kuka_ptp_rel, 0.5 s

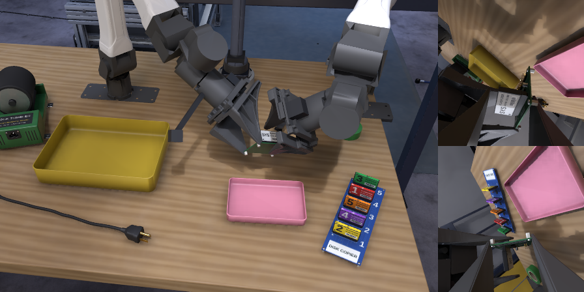R joints 48 2 125 1 71 -98, 358 52 118, 25 77 -59, -29 -52 -80, 49. L joints 17 10 105 53 38 -40, 334 97 113, -10 -79 -60, 86 24 -46, 50. Camera 952 61 644, -74 -8 -67, -11 99 0

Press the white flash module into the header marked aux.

R: PTP_REL {A1 -0.35, A2 1.78, A3 -3.11, A4 2.55, A5 -1.08, A6 4.44}
R: GRIP(38.7)
L: PTP_REL {A1 -11.68, A2 -0.16, A3 -5.47, A4 11.90, A5 -1.06, A6 -9.08}
